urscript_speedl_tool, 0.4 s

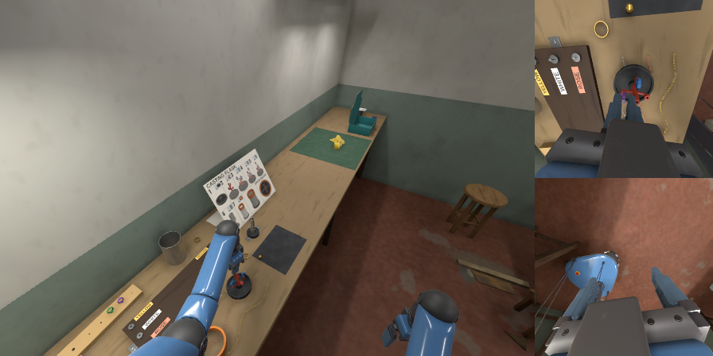R 408 790 244, 0 100 0, 100 0 -2, 94. L -133 805 489, 0 100 0, 68 1 -73, 13. Base. Camera 911, 0 60 80, 100 0 0

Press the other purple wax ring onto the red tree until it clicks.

speedl(in_tool([0.000, 0.000, 0.000, 0.00, 0.00, 0.00]), a=5) # right
rq_move(0) # right
speedl(in_tool([-0.099, -0.056, -0.071, -0.01, -0.01, -0.14]), a=5) # left
rq_move(195) # left
set_base([0.000, 0.000, 0.000])
